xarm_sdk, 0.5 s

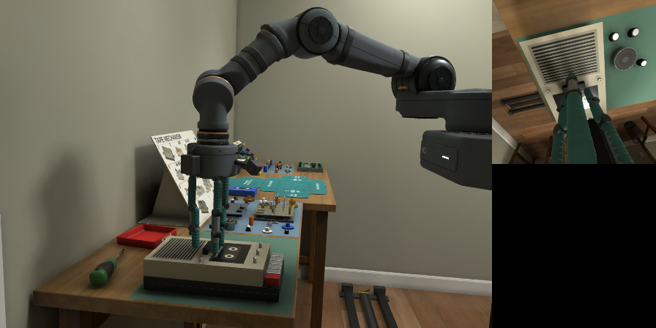R 581 64 83, 0 0 -100, 50 -87 0, 45. Base. Camera 399 845 350, 14 -98 -13, -99 -15 3
arm.set_servo_cartesian([580.8, 63.6, 83.2, -179.9, -0.4, 29.8])
arm.set_gripper_position(301)
base.move(0.0, 0.0, 0.0)

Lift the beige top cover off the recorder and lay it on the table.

arm.set_servo_cartesian([580.6, 63.8, 83.2, -180.0, -0.4, 29.9])
arm.set_gripper_position(82)
base.move(0.0, 0.1, 0.0)
